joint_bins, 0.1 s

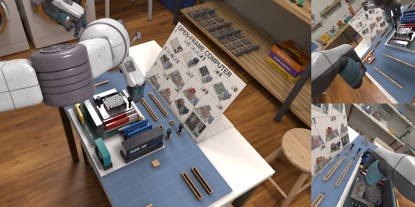R joints 120 11 -117 77 -98 97 -32, 795 -40 110, 0 0 -100, 12 -99 0, 6, tips 23 40 153, 23 78 155, 8 55 93. L joints 133 72 -121 118 67 -44 37, 669 327 183, 0 1 -100, -95 33 0, 0, tips 30 -54 100, 26 -60 154, 8 -54 93. Torso joints 469. Camera 501 -738 926, 33 58 -75, 91 -41 8

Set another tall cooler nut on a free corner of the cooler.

129 128 128 129 128 129 128 25 128 126 128 128 130 128 128 128 128 128 128 128 128 128 128 128 0 128 128 128 128 128 128 128 128 128 128
